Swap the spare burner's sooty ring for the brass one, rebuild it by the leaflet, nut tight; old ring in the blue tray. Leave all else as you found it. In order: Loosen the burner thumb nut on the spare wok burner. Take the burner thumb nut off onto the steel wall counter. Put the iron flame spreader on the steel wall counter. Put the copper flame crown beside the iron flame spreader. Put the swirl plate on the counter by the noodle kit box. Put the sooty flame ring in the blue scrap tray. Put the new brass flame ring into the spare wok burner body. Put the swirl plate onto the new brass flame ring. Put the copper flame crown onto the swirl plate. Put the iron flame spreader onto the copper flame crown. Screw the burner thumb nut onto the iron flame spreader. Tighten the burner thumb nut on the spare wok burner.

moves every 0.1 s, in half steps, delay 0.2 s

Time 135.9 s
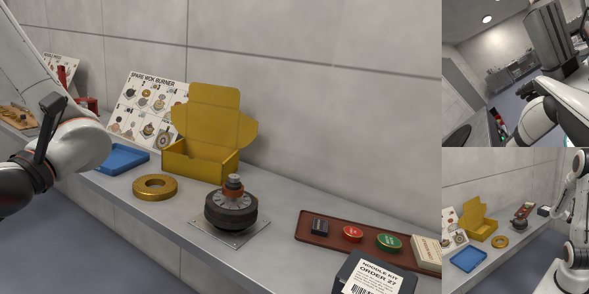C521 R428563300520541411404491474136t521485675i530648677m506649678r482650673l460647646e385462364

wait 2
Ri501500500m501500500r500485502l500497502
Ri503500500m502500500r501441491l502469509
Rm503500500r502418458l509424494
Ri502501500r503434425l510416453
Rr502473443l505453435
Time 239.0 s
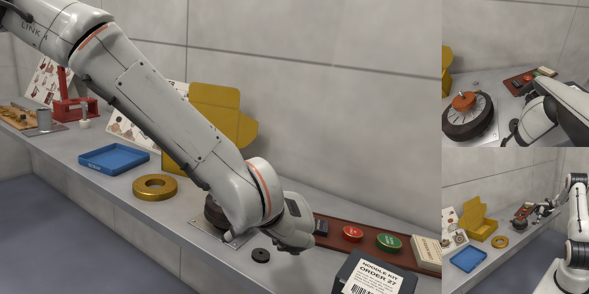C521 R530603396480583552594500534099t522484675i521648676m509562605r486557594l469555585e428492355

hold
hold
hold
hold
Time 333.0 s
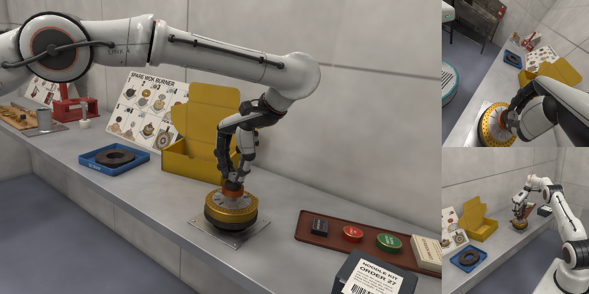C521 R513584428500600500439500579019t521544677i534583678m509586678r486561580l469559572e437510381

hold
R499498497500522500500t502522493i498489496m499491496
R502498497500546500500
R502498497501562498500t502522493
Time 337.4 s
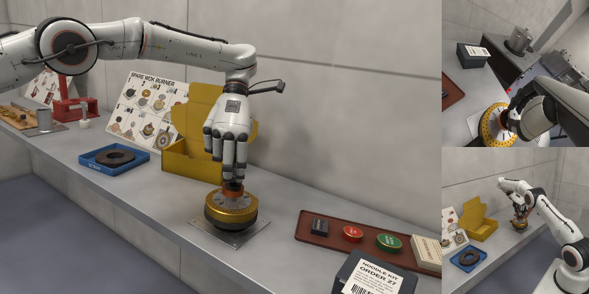C521 R514584428500600499483499401018t521546676i535584678m509587678r486561580l469559572e427512407

R496498502500452500500i500501500m500501500
R495498501501436498500t499498500i500501500m500502500
R495498501501428498500t499498500i500501500m500502500
R496494500501424498500t500495500i500505499m500505500r500499501l500499501
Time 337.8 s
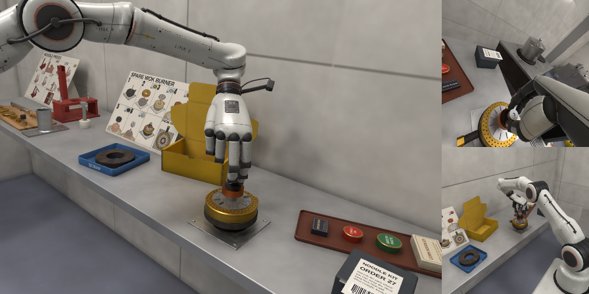C521 R513585428500600499511499401022t522544676i535587679m509589678r486561580l469559572e422502405

R496494500501418498500t500494500i499510499m500508500r500499502l500498505
R497494498501414498500t500496500i498509499m500506500r500497509l500498504
R496494495501414498500i499504500m500502500r500498506l501498508
R496494495501412498500i499499500m500499500l501500505
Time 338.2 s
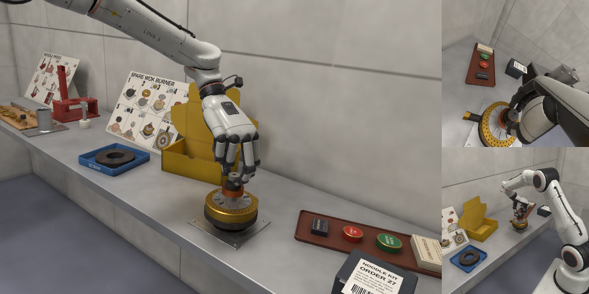C521 R513585428499600499571500430038t521538676i534597678m509597678r486559584l469557576e407480395

R497494498502420497500r500500503l500501504
R498494496502434497500l500500502
R498496496501442498500r500500503
R498494496503444499500r500500503l501499501
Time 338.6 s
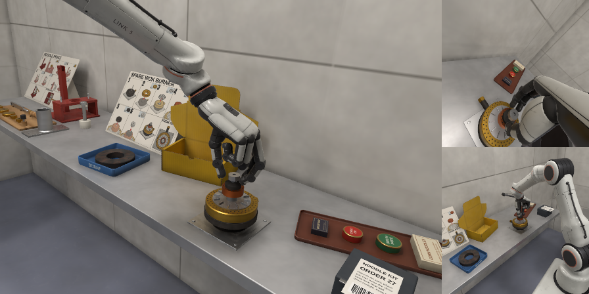C521 R513585428499600499597500476037t521537676i533596678m509596678r486558589l469557582e400472387

R500494496503454499500r500500503l501499501
R501494494501464498500l501499501
R500496496501470498500r500499502l501500501
R499496497503470499500
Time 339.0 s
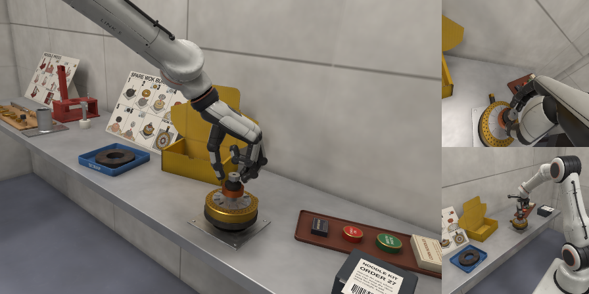C521 R513585428499600499599501514037t521537676i533596678m509596678r486558593l470556584e398469381

R500496496503470499500
R502496497501470498500
R499498497500470500500
R499498497502468501500
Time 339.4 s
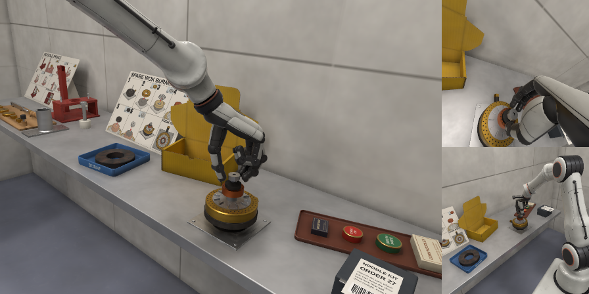C521 R513584427500600499593500537037t521537676i533596678m509596678r486557594l470556584e399469378

R499496497502466501500
R501496498502466501500
R500498500502468501500
R501498498503468499500
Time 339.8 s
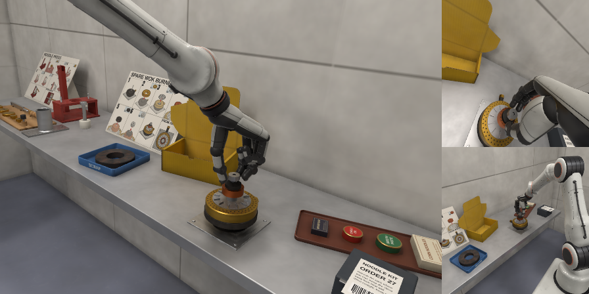C521 R513584427500600499581501558037t521537676i533596678m509596678r486557594l470556584e402470376

R499498497503462499500
R499496497502450501500
R501496498500438500500
R501498498500432500500
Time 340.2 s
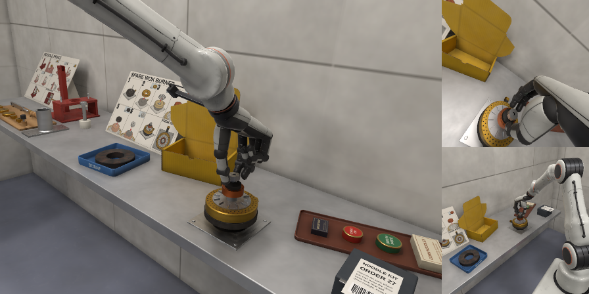C521 R513584427500600499562500578037t521537676i533596678m509596678r486557594l470556584e406472375

R500500500501426503500
R500500500501418503500
R501500498501418503500
R498498499501424503500
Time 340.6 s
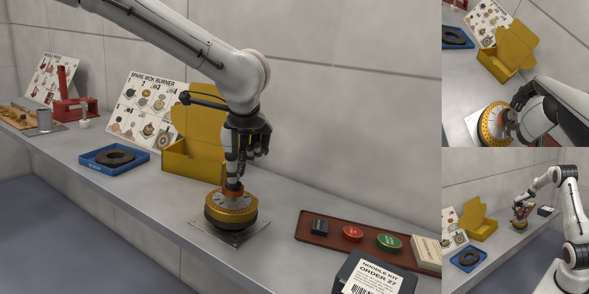C521 R513584427501600499513501599037t521537676i533596678m509596678r486557594l470556584e417481374

R498498499498428503500
R497498501498434503500
R497500501498444503500
R497500501498466503500
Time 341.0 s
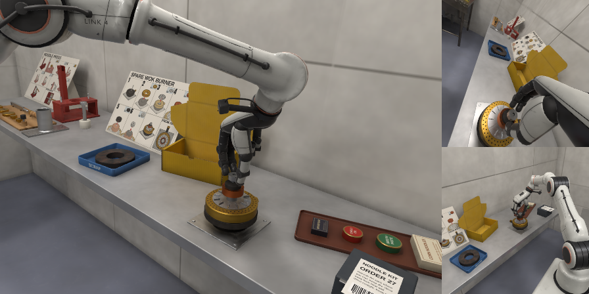C521 R514584428502600500457500590037t521537676i533596678m509596678r486557594l470556584e431498377

hold
hold
hold
R497498498
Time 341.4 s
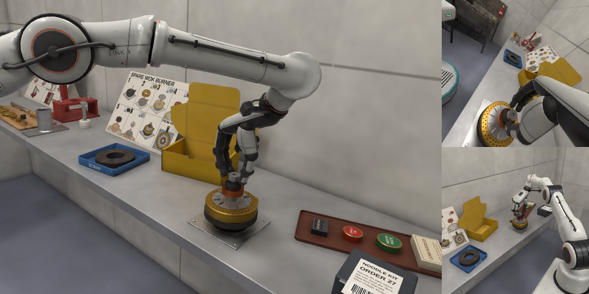C521 R514584428500600500439500579037t521537676i533596678m509596678r486557594l470556584e437511381

hold
Rt500504500i500495500m500495500
hold
Rt500504500i500495500m500495500
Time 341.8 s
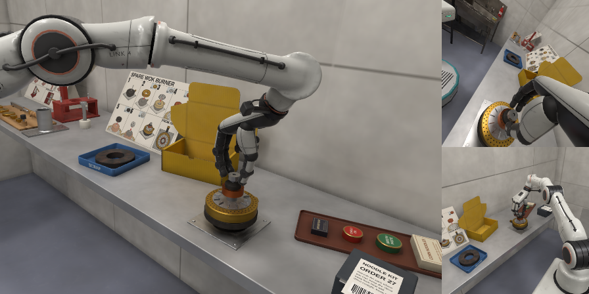C521 R514584428500600500439500579037t521538676i533595678m509596678r486557594l470556584e438512381

Rt500504500i500495500m500495500
Ri500495500m500495500
Rt500504500i500495500m500495500
Rt500502499i500498499m500498499r500500499
